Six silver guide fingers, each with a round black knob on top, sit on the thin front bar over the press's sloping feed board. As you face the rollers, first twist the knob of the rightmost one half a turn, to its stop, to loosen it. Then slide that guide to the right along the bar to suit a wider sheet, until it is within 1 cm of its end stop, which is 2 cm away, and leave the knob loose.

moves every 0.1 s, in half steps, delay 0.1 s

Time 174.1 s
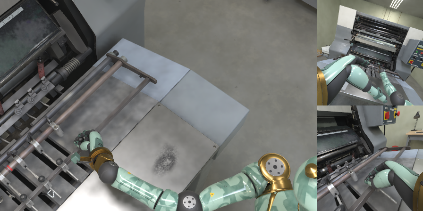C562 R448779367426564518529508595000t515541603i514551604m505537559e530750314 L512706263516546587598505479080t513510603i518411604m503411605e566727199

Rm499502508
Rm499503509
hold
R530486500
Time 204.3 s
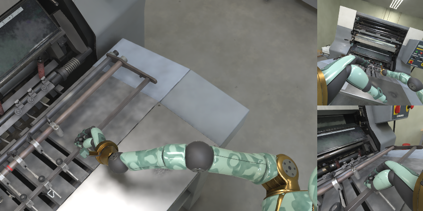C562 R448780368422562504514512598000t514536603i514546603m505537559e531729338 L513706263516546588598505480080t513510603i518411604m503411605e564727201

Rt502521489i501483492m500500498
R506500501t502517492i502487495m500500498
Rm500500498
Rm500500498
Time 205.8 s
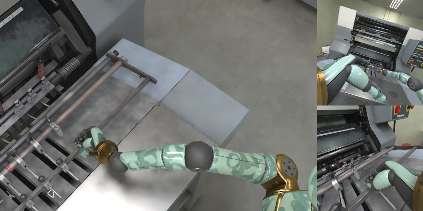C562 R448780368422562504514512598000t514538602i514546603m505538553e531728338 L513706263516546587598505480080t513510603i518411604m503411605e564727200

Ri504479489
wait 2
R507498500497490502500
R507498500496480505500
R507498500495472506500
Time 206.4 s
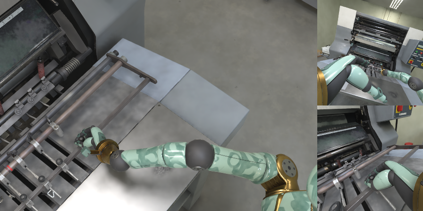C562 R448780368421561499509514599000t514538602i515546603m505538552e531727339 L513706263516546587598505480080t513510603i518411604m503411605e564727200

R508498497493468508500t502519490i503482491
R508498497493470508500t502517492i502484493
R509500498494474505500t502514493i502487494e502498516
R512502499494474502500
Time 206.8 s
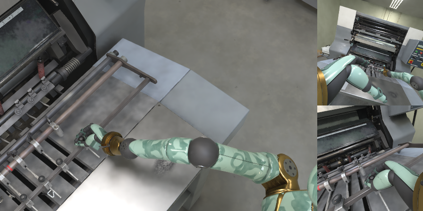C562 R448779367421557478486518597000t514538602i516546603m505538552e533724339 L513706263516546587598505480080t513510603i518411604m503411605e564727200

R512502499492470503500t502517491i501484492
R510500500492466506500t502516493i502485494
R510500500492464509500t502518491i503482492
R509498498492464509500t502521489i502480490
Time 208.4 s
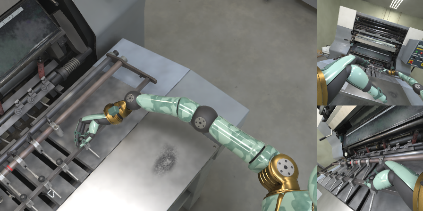C562 R450779365462535415416526548000t514538602i514546603m505538552e538747371 L513706263516546587598505480080t513510603i518411604m503411605e564727200

Rt502516492i503485493
Rt501515493i502486494
R512498499
R514498502t502518491i503484492
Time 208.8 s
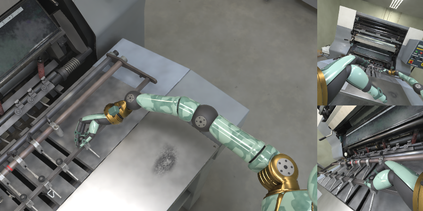C562 R451779365461535415417526549000t514538602i514546603m505538552e539747372 L513706263516546587598505480080t513510603i518411604m503411605e564727200

R516498505t502516492i503485493
R518498507t502519491i503483492
R515498506t501517492i502485493
R512498503t501515493i502487494
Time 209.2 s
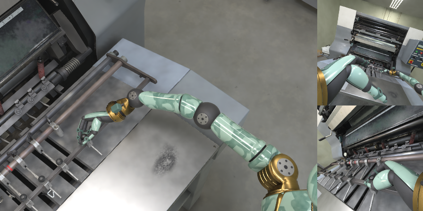C562 R452779367461535415417526549000t515538602i515546603m505538552e540746373 L513706263516546587598505480080t513510603i518411604m503411605e564727200

R510498500
hold
R508498497
hold
Rt501511495i501490496
R509496498t500503499i500497499
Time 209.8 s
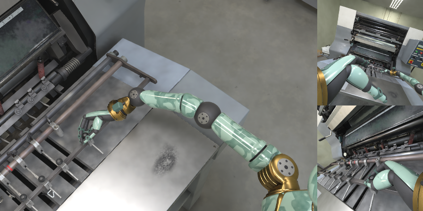C562 R453779368461535415417526549000t514538603i514546603m505538552e540746374 L513706263516546587598505480080t513510603i518411604m503411605e564727200

Rt500499500i500501500
R507494500t500498500i500502500
R507492500t500497500i500503500
R507492500t500495500i500504500
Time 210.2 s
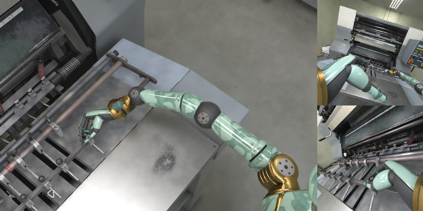C562 R453778369461535415417526549000t514535603i514548603m505538552e540746374 L513706263516546587598505480080t513510603i518411604m503411605e564727200

R506490498t500481501i500517502m500498503
R508484497t499474502i499525502m500499506
R509474496502502499500t499475501i499522501m500499508
R514462492502508499500t499484500i499512500m500500505
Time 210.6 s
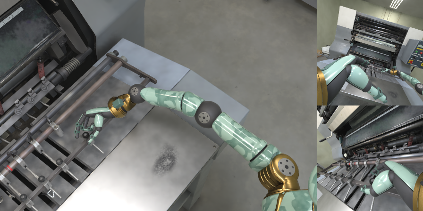C562 R453775369461536415417526549024t514515605i513568606m505536557e540745374 L513706264516546587598505480080t513510603i518411604m503411605e564727200

R522450483503512498500m500500504
R534442472505516496500t500496500
R544438462505520496500t500498500
R549438456505522496500
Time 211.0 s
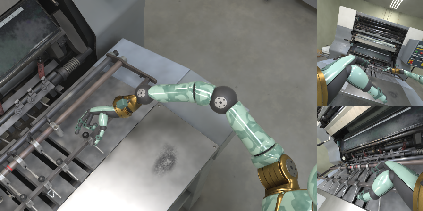C562 R458765366453539421423527558039t513504605i513575605m505536562e549732378 L513706263516546587598505480080t513510603i518411604m503411605e564727200

R549442456506524495500
R542454463506520495500
R533466470505516496500
R523478478503512498500
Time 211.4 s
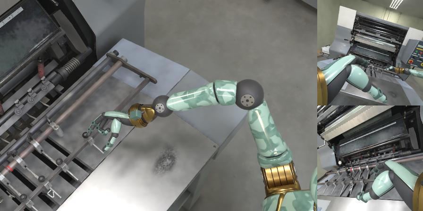C562 R467754358442543431435526571040t513503604i513575605m505536562e559713371 L513706263516546587598505479080t513510603i518411604m503411605e564727200

R518486484502508499500
R512492493
hold
hold
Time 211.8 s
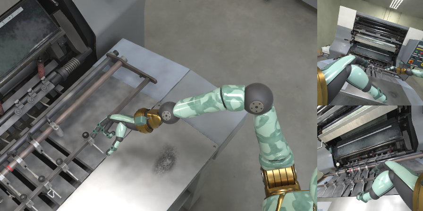C562 R469751355439545435439525575040t513503604i513575605m505536562e563706365 L513706263516546587598505480080t513510603i518411604m503411605e564727201

R502500499
hold
hold
hold
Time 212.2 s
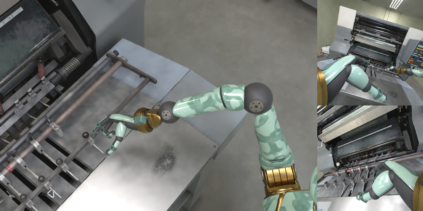C562 R469751355439545435439526575040t513503604i513575605m505536562e563706365 L513706263516546587598505480080t513510603i518411604m503411605e564727201

hold
hold
hold
hold
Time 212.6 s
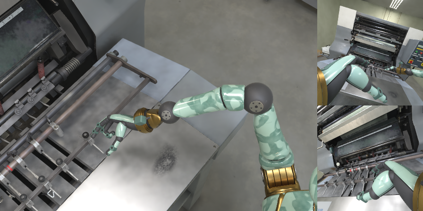C562 R469751355439545435439526575040t513503604i513575605m505536562e563706365 L513706263516546587598505480080t513510603i518411604m503411605e564727201

hold
hold
hold
hold
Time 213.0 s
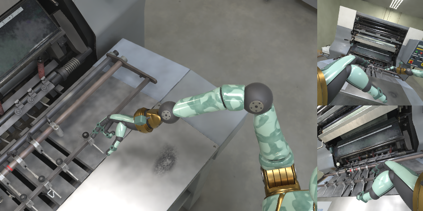C562 R469751355439545435439526575040t513503604i513575605m505536562e563706365 L513706263516546587598505480080t513510603i518411604m503411605e564727201

done
